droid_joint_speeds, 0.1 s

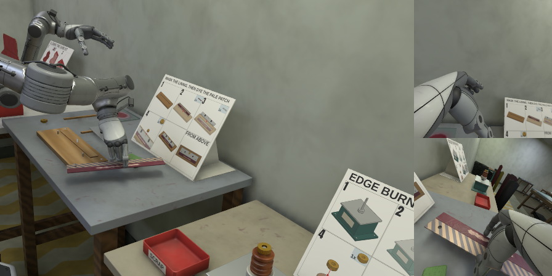R joints 54 61 -62 97 -132 107 -33, 578 -382 50, 18 -2 -98, -17 -99 -1, 29, tips 14 19 123, 17 81 124, 7 47 71, -11 45 63. L joints 33 16 -11 133 19 -84 71, 639 111 346, 41 -73 -56, -91 -31 -26, 104, tips 9 10 133, 25 -112 135, 7 -113 135, -11 -113 131. Torso joints 772. Camera 199 -1450 558, 51 79 -34, 86 -51 9

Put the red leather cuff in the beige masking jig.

[0.28, -0.22, -0.33, -0.02, 0.52, 0.27, 0.98, 0.86, 0.000, 0.000, -0.010, -0.002, -0.010, -0.010, 0.000, 0.012, -0.008, 0.000, 0.010, -0.013, 0.00, 0.00, 0.00, 0.01, -0.01, 0.00, 0.00, 0.00, 0.000, 0.000, 0.000, 0.000, 0.000, 0.000, 0.000, 0.000, 0.000, 0.000, 0.000, 0.000, 0.001]
